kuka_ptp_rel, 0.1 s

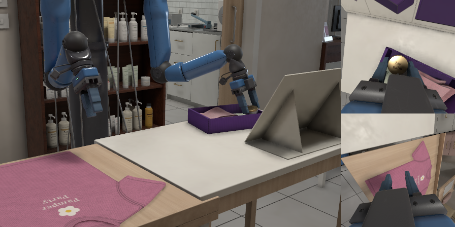R joints 11 -14 140 5 -97 -98, 414 -261 934, 50 -1 -87, 87 -1 50, 38. L joints 27 -1 115 0 -92 -27, 453 404 856, 34 17 -93, 2 -99 -17, 53. Torso joints 666. Base. Camera 1555 -871 1272, -76 60 -26, 62 79 2

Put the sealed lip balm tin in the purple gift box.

L: PTP_REL {A1 0.00, A2 -0.07, A3 -0.42, A4 0.00, A5 0.48, A6 0.00}
L: GRIP(49.9)
